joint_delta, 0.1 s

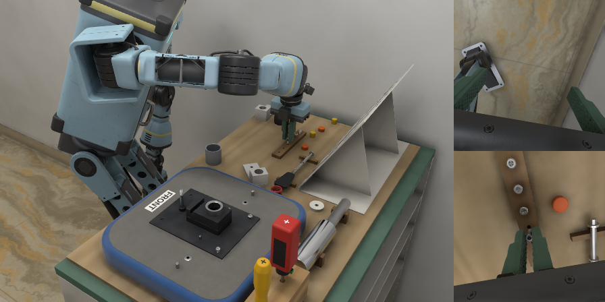R joints 118 21 -113 89 -84 69 7, 516 -91 895, 0 1 -100, 86 -51 0, 10. L joints 21 10 -119 22 -3 -17 92, -24 279 340, -4 9 -100, 50 87 6, 110. Torso joints 448. Base. Camera 417 -1365 1648, -6 84 -54, 100 7 0

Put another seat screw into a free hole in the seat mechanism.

R539561489575506504505490 L504506500513501492499500 B500500500
